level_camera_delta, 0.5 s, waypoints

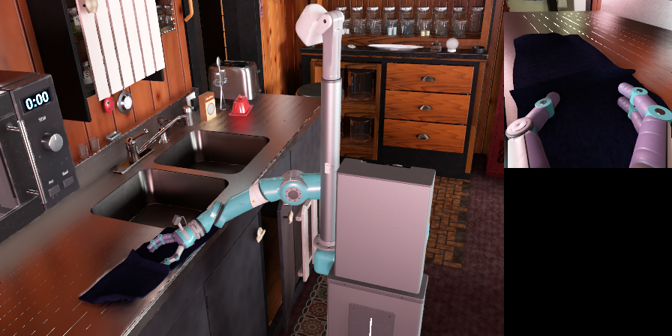R -352 913 1260, -82 29 -50, -55 -11 83, 69, tips 0 -41 123, 10 42 123, -10 43 123. Camera 1839, -3 45 89, 100 7 0

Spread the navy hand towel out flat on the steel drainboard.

R495485490501500500503t500496499i500500500m500498500
